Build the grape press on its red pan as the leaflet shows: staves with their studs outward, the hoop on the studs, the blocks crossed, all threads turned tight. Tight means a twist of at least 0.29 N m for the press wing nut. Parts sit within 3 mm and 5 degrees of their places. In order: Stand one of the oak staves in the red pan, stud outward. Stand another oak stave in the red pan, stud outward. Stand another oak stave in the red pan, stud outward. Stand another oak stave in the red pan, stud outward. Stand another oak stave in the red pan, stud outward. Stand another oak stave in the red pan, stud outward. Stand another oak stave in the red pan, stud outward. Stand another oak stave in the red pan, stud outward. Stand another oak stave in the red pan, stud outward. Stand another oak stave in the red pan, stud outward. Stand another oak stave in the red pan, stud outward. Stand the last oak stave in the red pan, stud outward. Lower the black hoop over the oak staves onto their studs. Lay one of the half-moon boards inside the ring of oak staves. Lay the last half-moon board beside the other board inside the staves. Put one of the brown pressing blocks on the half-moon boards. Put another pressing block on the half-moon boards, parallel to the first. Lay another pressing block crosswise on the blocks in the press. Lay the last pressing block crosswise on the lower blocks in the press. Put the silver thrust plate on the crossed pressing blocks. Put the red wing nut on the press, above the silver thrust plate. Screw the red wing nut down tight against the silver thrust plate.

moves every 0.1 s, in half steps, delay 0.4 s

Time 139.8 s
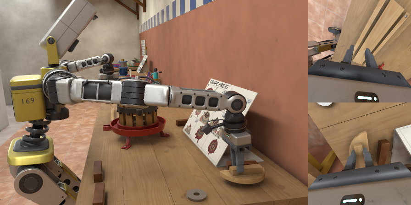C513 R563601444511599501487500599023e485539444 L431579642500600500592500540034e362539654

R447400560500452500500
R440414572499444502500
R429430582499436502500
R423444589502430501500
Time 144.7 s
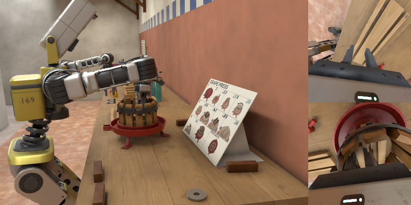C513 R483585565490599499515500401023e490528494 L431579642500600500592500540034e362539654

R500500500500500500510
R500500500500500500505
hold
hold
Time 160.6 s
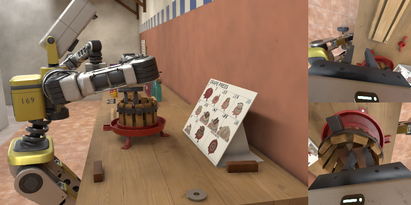C513 R471577548498599511401500486027e491526473 L422561605500600500599500515033e375530654

R503506503
R507512504500498497500
R506514502
R502512501
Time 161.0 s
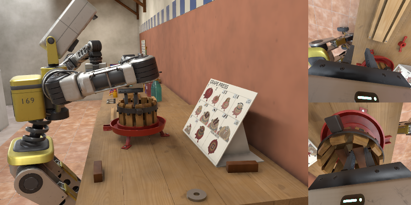C513 R471578548498599510401500486027e491525472 L422561605500600500599500515033e375530654

hold
hold
hold
R500500500500500500510
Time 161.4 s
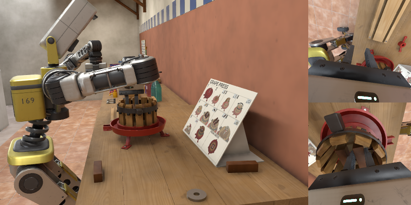C513 R472580548499599510401501485027e491526473 L422561605500600500599500515033e375530654

R501500498500500500506
hold
hold
R500492500
R500480500
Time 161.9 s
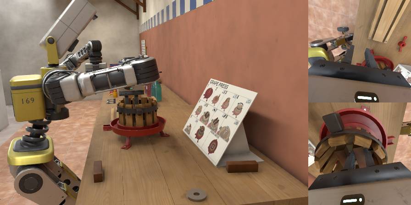C513 R472581548499599510401501485035e491527473 L422561605500600500599500515033e375530654

R500458500500502500500
R503434497
R520424483503510500500
R546436460504524501500
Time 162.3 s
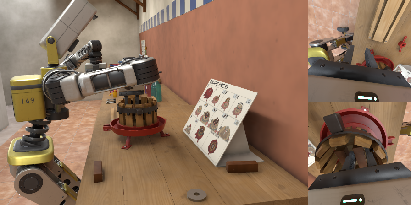C513 R472580548499599510401501485033e491527473 L422561605500600500599500515033e375530654

R571458440507538501503
R587480424510546501500
R593496416508550499500e474516403
R596508416508550499500e471520413
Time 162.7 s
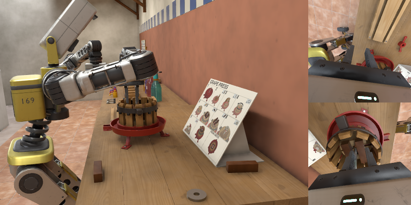C513 R474568547500599511401501488033e490521471 L422561605500600500599500515033e375530654

R596512419508550496500e471524426
R598516417509550495500e468524435
R597514414509550495504
R597514414508550494500
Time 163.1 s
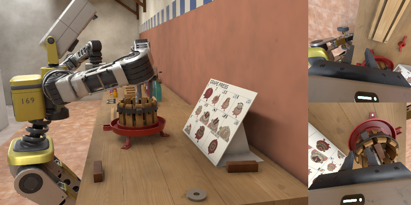C513 R491562531504598517402500520036e486523452 L422561605500600500599500515033e375530654

R597514414506550492500
R597514414506552492500
R597514414506552492503
R597514414505550491500
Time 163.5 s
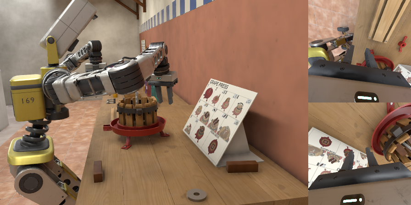C513 R512565513513597521416499555040e479528437 L422561605500600500599500515033e375530654

R597516414503550490500
R596520413503550490500e503502503
R594528415503548490500e506500508
R592538418502546488500
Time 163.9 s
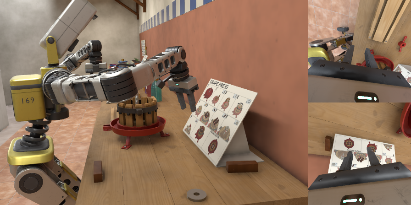C513 R534568495525595519443499582043e475532430 L422561605500600500599500515033e375530654

R579554430501540490503
R555574452499528494500
R530588476498516496500
R514596493
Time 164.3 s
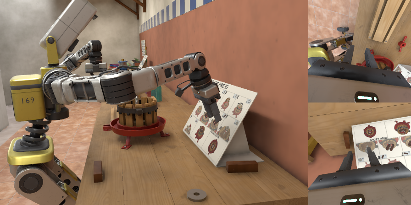C513 R554573475537592510477499597043e475533430 L422561605500600500599500515033e375530654

R503588503
R500570503501500498500
R499546502
R499526502
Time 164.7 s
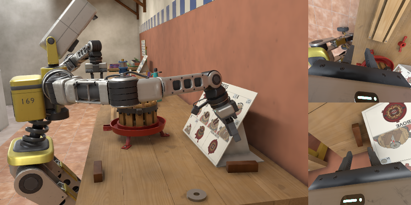C513 R567588464542591501499500600046e478538434 L422561605500600500599500515033e375530654

R500512503
hold
hold
hold
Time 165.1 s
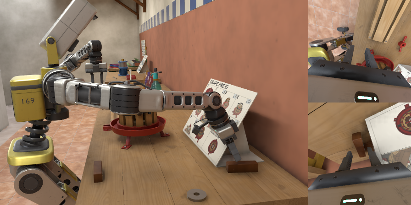C513 R567602464543590501500499600046e479543434 L422561605500600500599500515033e375530654

R499510502
R499522502
R500530503499498502500
R502530501
R500522500
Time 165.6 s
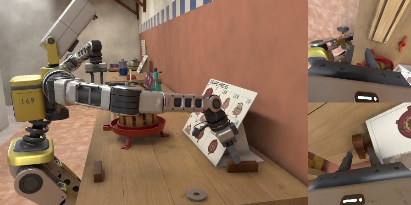C513 R567604464543590501500499600046e479543434 L422561605500600500599500515033e375530654

R499514502500500500460
R499506502500500500460
R500502500498500499469
hold
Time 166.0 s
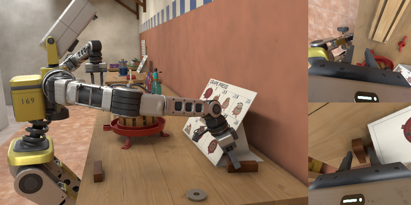C513 R567610464542591501499500600046e479545436 L422561605500600500599500515033e375530654

R501500498
R500488500
R500468500
R499434502
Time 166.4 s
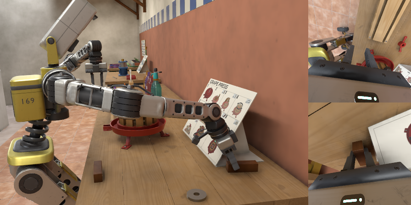C513 R567612464542591501499500600027e480546436 L422561605500600500599500515033e375530654

R495406503
R486388507e493460489
R478380513499498502500e491456490
R468378520
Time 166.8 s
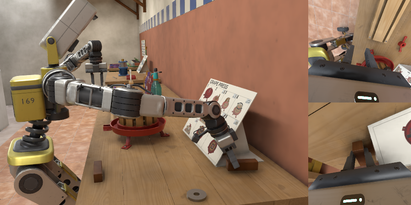C513 R567609464543590500499500600027e479545435 L422561605500600500599500515033e375530654

R457382527
R445390535502498501500
R434400542
R421412548500498500500
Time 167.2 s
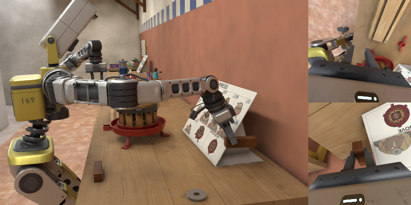C513 R564586466543590500498501600027e477537432 L422561605500600500599500515033e375529654

R413422555500496500500
R406436560
R401448563500496503500e494476501
R397458568e499472507
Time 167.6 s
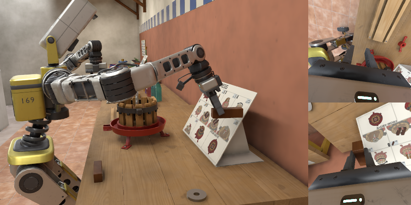C513 R555565472542591501497500600027e474531430 L422561605500600500599500515033e375530654

R396464572499496502500e506472515
R401468579500496500500e516468531
R406470585502496501500e521462544
R409470591500496503500e524452556
